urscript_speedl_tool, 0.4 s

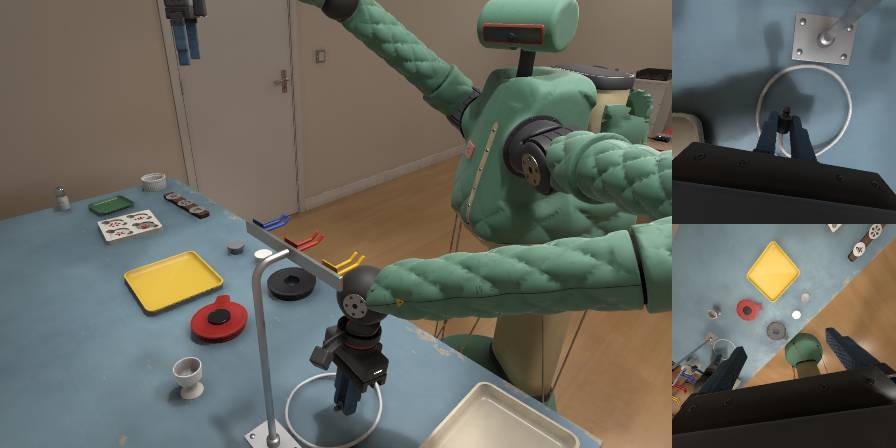R -313 89 975, 0 100 0, -12 0 99, 110. L 12 588 504, -15 98 -9, -56 0 83, 18. Camera 643, 0 45 89, 100 1 0

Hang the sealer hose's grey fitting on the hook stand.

speedl(in_tool([0.002, 0.002, 0.001, 0.00, 0.00, 0.00]), a=5) # right
rq_move(0) # right
speedl(in_tool([-0.043, 0.004, -0.127, 0.03, 0.34, -0.05]), a=5) # left
rq_move(255) # left
